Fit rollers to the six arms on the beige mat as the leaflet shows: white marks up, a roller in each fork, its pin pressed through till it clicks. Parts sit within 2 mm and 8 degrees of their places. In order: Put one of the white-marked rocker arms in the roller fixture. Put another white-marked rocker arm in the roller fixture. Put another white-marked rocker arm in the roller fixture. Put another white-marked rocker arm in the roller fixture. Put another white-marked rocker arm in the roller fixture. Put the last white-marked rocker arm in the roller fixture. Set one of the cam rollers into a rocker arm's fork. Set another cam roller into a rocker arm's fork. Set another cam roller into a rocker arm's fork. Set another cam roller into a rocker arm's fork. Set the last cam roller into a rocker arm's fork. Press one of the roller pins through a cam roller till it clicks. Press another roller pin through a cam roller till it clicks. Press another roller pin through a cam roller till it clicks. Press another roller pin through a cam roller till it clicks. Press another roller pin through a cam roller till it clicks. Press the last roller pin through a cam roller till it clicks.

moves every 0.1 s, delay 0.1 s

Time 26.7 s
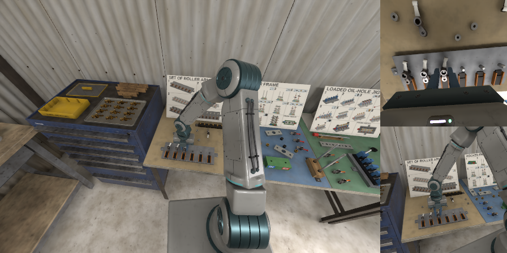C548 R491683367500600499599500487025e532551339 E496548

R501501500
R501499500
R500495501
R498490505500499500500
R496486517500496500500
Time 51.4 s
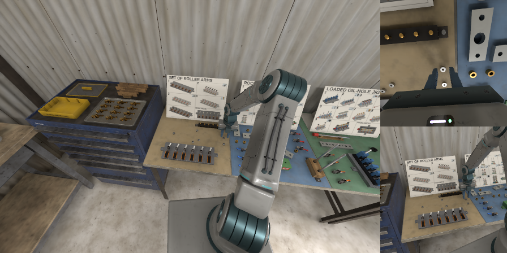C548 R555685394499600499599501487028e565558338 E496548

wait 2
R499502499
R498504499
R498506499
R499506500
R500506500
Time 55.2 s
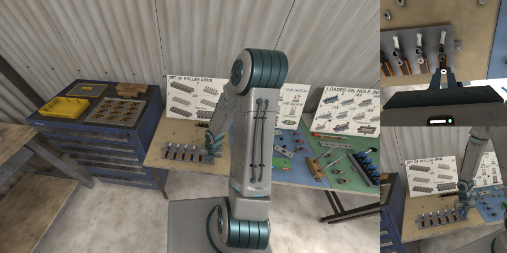C548 R527683350499600499599501487014e538539327 E496548

R500501505501500500510
R500501502501500500507
hold
hold
R500500499
R499499493
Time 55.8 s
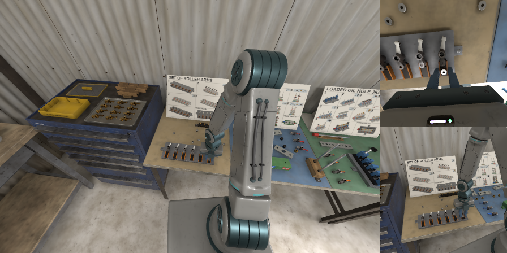C548 R527683351499600500599501487021e538540327 E496548

R498499488
R498500487
R499500490
hold
R500499498
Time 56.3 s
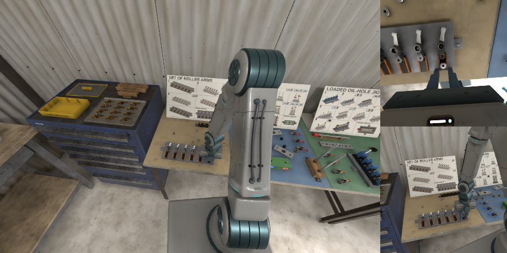C548 R526683346499600500599501487021e536539326 E496548

hold
R500500500499500500487
hold
R500500500500500500500
R500500500
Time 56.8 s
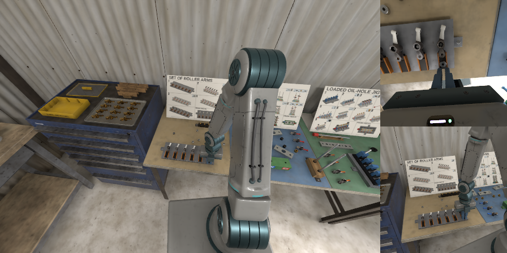C548 R526683346499600499599501487007e536539326 E496548

R500500502
R501500506
R502500510
R502500511
R502500511
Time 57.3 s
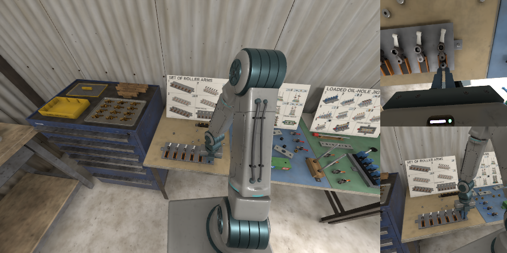C548 R527683349499600500599501487007e538539327 E496548

R501500511
R501500509
R501500506
R501500504
hold
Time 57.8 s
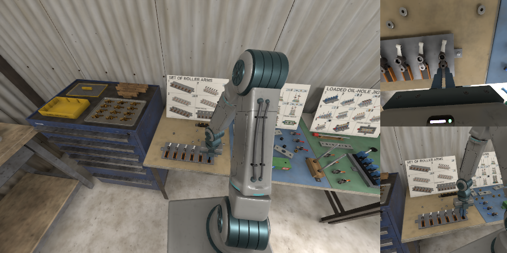C548 R527683353499600499599501487007e539540328 E496548

hold
hold
R500499500
R500497498
R501494499e505496495
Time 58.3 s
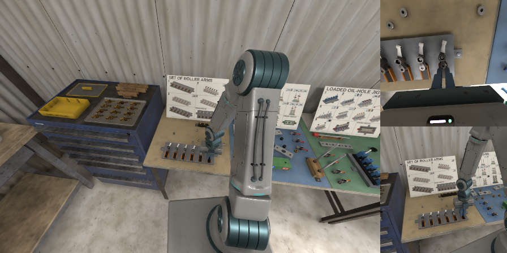C548 R527683353499600499599501487007e539540327 E496548

R503491501e509495493
R510487510e516495492
R519486520500500500521e523497493
R530490532e530504499
R538496540e533512506
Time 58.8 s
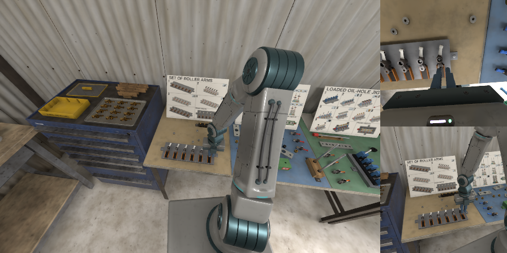C548 R532677358499600500599501487028e549539325 E496548

R540501543e532517511
R538505540e529519513
R531511533
R524516525
R515516515
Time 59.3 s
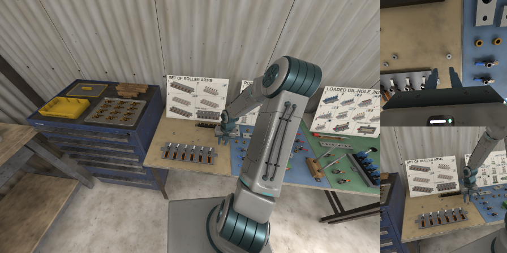C548 R550680378499600499599501487028e562548331 E496548

R508513508
R503508504
hold
hold
hold
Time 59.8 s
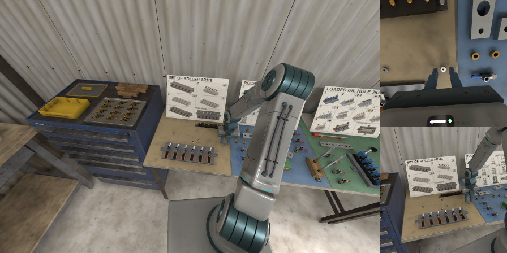C548 R553685381499600500599501487028e563552334 E496548

hold
R500502500
R499504499
R499506499
R499507500
R500506500
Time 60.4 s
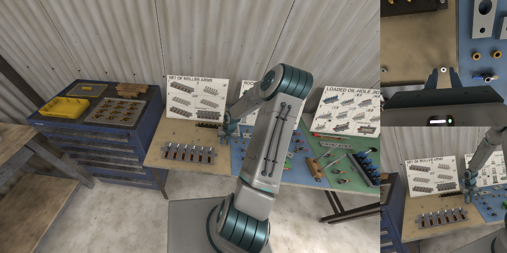C548 R553687381499600500599501487028e563553335 E496548

R500504500
hold
R500500500500500500483
hold
hold
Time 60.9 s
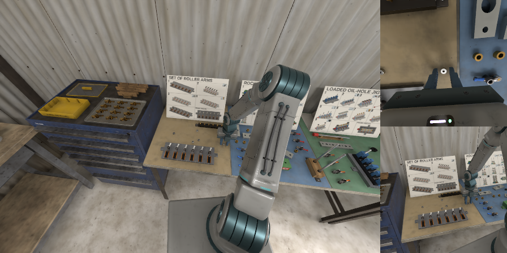C548 R553688381499600500599501487014e563554336 E496548

hold
R500499500
R499494499
R497487497
R489478490
R479474482
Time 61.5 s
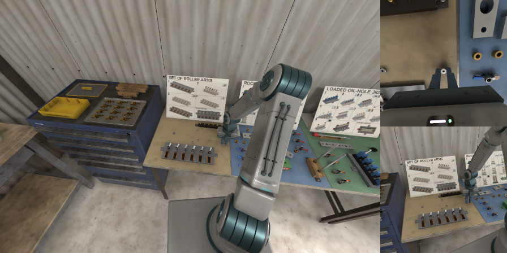C548 R551683379499600500599501487014e562550332 E496548

R466480473
R457490465
R452497460
R451499460
R453502461
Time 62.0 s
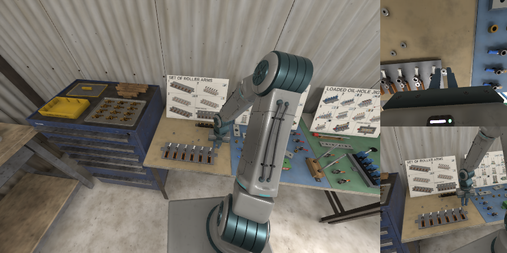C548 R533677364500600500599500487014e546539326 E496548

R457504464
R465507471
R474510478
R484511486
R491509493
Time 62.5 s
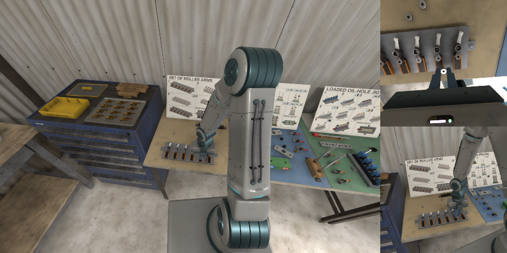C548 R515681349500600500599500487014e530538325 E496548

R496505497
R499502499
hold
hold
hold
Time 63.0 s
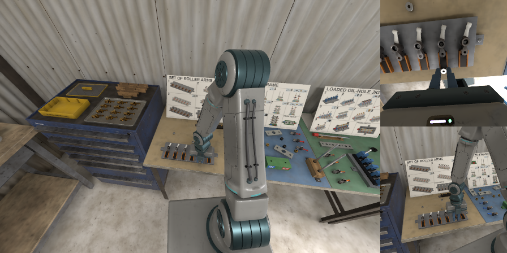C548 R514683347499600500599500487014e529539326 E496548

hold
R501501503
R503502507
R503502510
R502501511
R502501509
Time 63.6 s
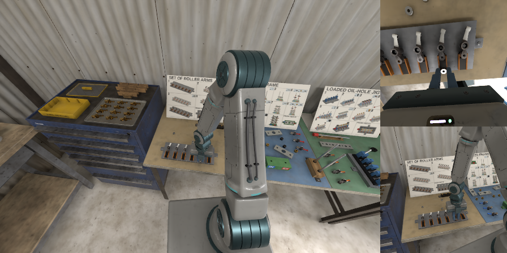C548 R514683350499600499599501487014e530540328 E496548

R501500506500500500510
R501500502500500500507
hold
R500500500
R500500499
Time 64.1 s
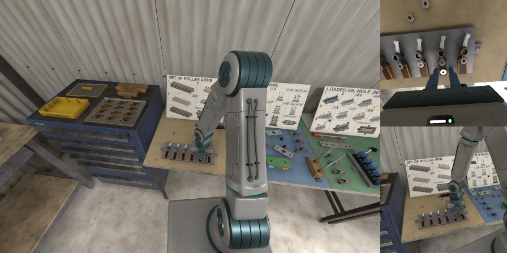C548 R515683352499600499599501487025e531541328 E496548

R499500494
R498499489
R498499488
R499500490
R500500494
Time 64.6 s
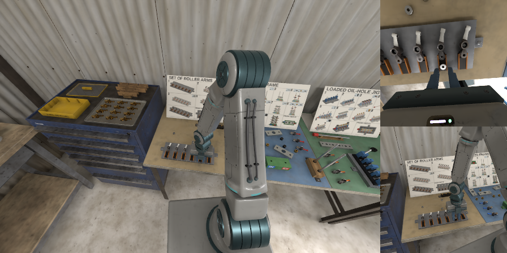C548 R514683348499600499599501487022e529540327 E496548

hold
R500500500
R500500500500500500487
hold
R500500500
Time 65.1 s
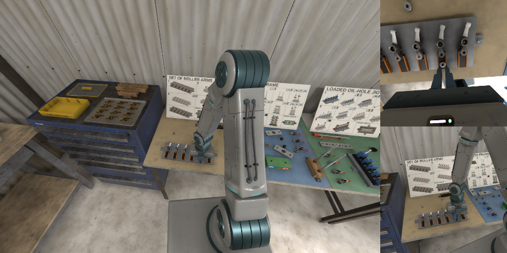C548 R514683347499600499599501487007e529539326 E496548

hold
R500500501
R501500504
R501500508
R502500511
R501500512
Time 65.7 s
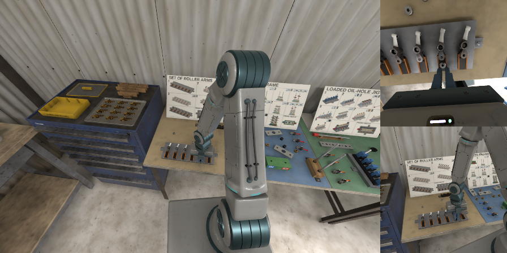C548 R514683350499600499599501487007e530540327 E496548

R501500511e508503504
R501500509e507502503
R502499507e505502502
R501499505e502501502
R500500503e501501501
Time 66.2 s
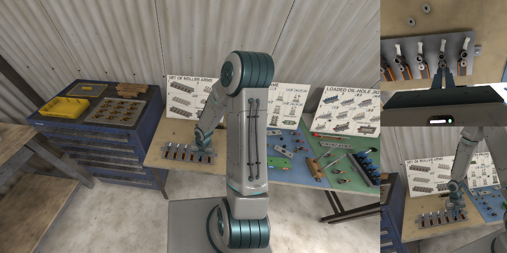C548 R515683354499600499599501487007e533541329 E496548

Re500501501
hold
hold
R500499499
R500497498
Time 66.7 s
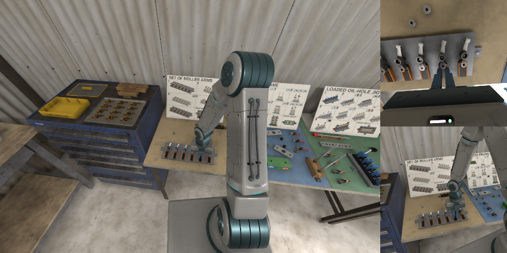C548 R515683354499600499599501487007e533541329 E496548

R500494499
R500491502
R500487513
R500486525500500500521
R500490539
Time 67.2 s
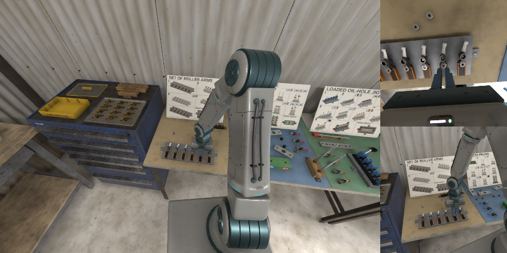C548 R515678359499600500599501487025e536539327 E496548

R500496549
R499501553
R499505551e508524524
R500511541e506524523
R500516531
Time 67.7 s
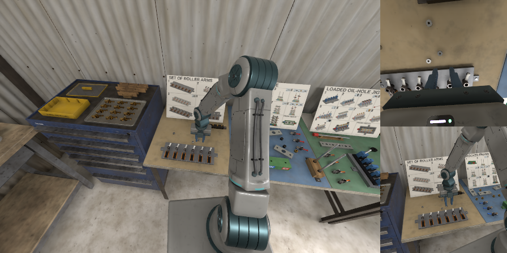C548 R514679383499600499599500487028e540549337 E496548

R500517519
R499514511
R500508505
hold
hold
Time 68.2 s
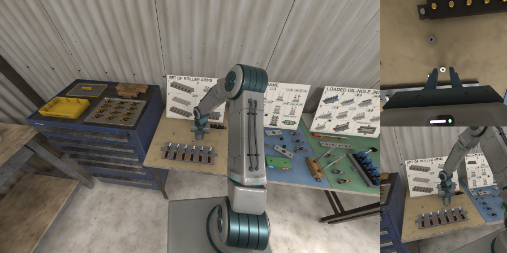C548 R514685389499600499599500487028e540555342 E496548

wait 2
R499502499
R498504499
R498506499
R499507500
R500506500
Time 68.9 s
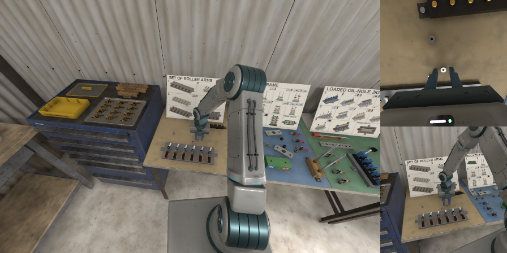C548 R514687389500600499599500487028e539556343 E496548

R500504500
hold
R500501500500500500483
hold
hold
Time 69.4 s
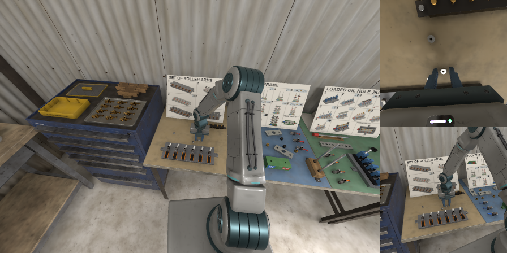C548 R514688389500600499599500487028e539557344 E496548

hold
hold
hold
R500498500
R499493499
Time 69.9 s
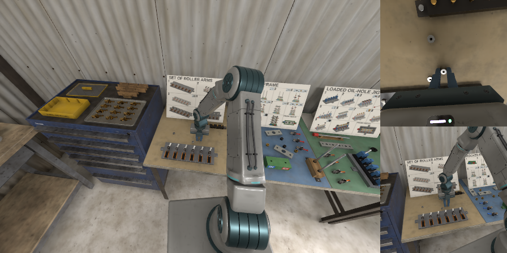C548 R514688389500600499599500487015e539557344 E496548

R498487495500500500496
R495478484
R491474471
R486479455
R482490444
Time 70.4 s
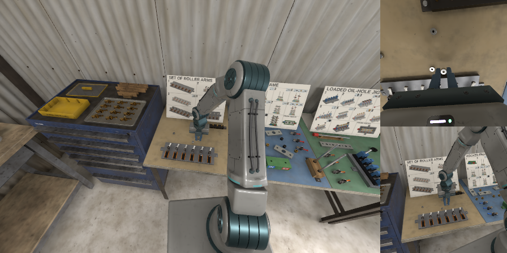C548 R511679381499600500599501487014e536547335 E496548

R481498440
R482503443
R485507453
R489511465
R493511479
